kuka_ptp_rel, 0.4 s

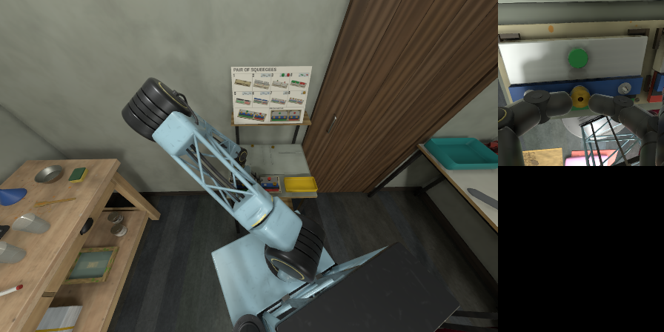R joints -35 53 -43 128 68 30 57, 534 -45 50, -6 -9 -99, -48 -87 11, 17, tips 0 -22 158, 30 106 172, 0 18 161, -30 95 177. Torso joints 610. Camera 9 171 936, 57 -27 -78, -43 -90 0

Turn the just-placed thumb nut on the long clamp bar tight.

PTP_REL {A1 -2.28, A2 3.44, A3 -4.50, A4 -1.39, A5 1.60, A6 7.32, A7 24.28}
GRIP(1.9)
SET_thumb({thumb_x 0.0, thumb_y -1.6, thumb_z 0.3})
